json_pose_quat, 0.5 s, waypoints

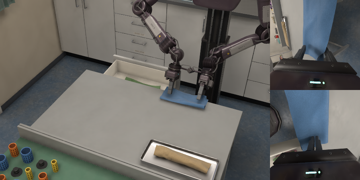R 465 -105 859, 43 0 -90, 90 -1 43, 4. L 450 60 850, 77 0 -64, -64 1 -77, 64. Base. Camera 1917 357 2069, -71 -33 -62, -41 91 -1
{"right": {"position": [0.465, -0.105, 0.859], "rotation": [0.157, 0.692, 0.687, 0.156], "gripper": 0.004}, "left": {"position": [0.450, 0.060, 0.850], "rotation": [0.299, -0.638, 0.644, -0.298], "gripper": 0.064}, "base": [0.000, 0.000, 0.000]}

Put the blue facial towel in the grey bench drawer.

{"right": {"position": [0.463, -0.107, 0.852], "rotation": [0.154, 0.692, 0.689, 0.152], "gripper": 0.007}, "left": {"position": [0.447, 0.060, 0.854], "rotation": [0.301, -0.638, 0.643, -0.299], "gripper": 0.055}}
